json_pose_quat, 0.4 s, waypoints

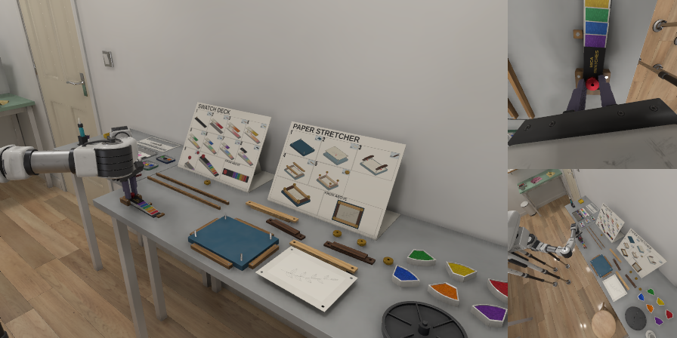R 646 184 35, 0 0 -100, -82 -57 0, 23. Base. Camera 428 -1149 680, 44 80 -41, 87 -50 -3
{"arm": {"position": [0.646, 0.184, 0.035], "rotation": [0.002, 0.885, -0.465, 0.000], "gripper": 0.023}, "base": [0.000, 0.000, 0.000]}

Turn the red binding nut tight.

{"arm": {"position": [0.645, 0.184, 0.036], "rotation": [0.002, 0.732, -0.681, 0.000], "gripper": 0.033}}
